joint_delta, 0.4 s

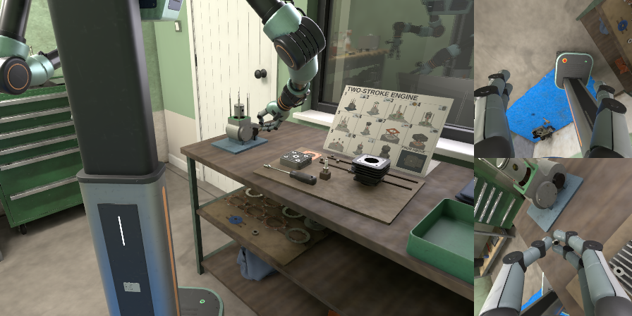R joints -26 41 89 94 -37 58, 418 -366 153, 54 46 -70, 7 -86 -51, 0, tips 0 -9 146, 12 9 147, -12 5 146. L joints -31 11 135 10 -102 98, 277 257 235, 0 -1 -100, 0 -100 1, 126, tips 0 75 145, 12 -74 147, -12 -74 147. Torso joints 942. Base. Camera -808 -372 540, 91 9 -40, 9 -100 -2

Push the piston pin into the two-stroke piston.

R663436293764324486500t500504499i500496499m500499499 L500501500501500501500 B500500500
